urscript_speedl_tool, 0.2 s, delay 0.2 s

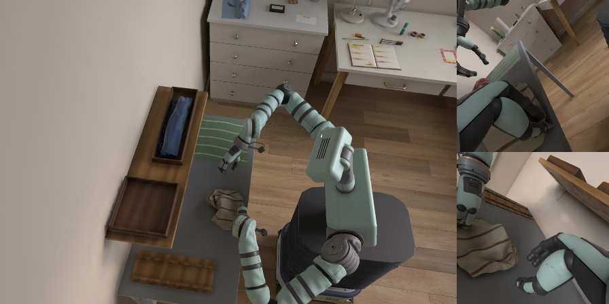R 48 1205 714, -7 98 -20, -81 -17 -56, 30, tips 13 18 105, 17 61 105, 3 60 105. L 105 1298 535, -1 100 3, 3 3 -100, 4, tips 12 -23 105, 18 -38 104, 3 -40 106. Base. Camera 2111, 3 83 55, 100 -4 0

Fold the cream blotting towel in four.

speedl(in_tool([0.000, 0.000, 0.000, 0.00, 0.00, 0.00]), a=5) # right
rq_move(160) # right
set_thumb([0.000, 0.000, 0.000]) # right
set_index([0.000, 0.000, 0.000]) # right
set_middle([0.000, 0.000, 0.000]) # right
speedl(in_tool([0.000, 0.000, 0.000, 0.00, 0.00, 0.00]), a=5) # left
rq_move(255) # left
set_thumb([0.002, -0.015, -0.007]) # left
set_index([0.000, 0.012, -0.006]) # left
set_middle([-0.002, 0.007, 0.001]) # left
set_base([0.000, 0.000, 0.00])
